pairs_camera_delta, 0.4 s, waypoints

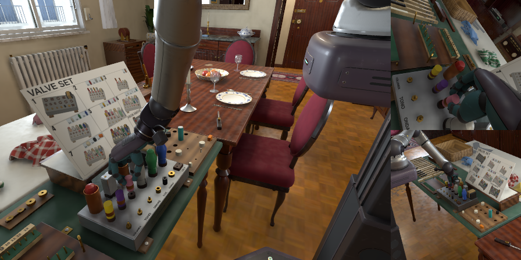R -187 136 617, -2 87 49, -96 12 -25, 13, tips 15 33 124, 23 61 125, 6 61 124, -10 42 56, -22 42 51. Base. Camera 558, 2 -87 -49

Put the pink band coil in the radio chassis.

position x=+0 y=+9 z=+6 rotation rx=-0.7 ry=+0.0 rz=+0.0 grip=-13 thumb thumb_x=+1 thumb_y=+18 thumb_z=-6 index index_x=-2 index_y=-10 index_z=-4 middle middle_x=+0 middle_y=-8 middle_z=-4 ring ring_x=+0 ring_y=+0 ring_z=+0 little little_x=+0 little_y=+0 little_z=+0
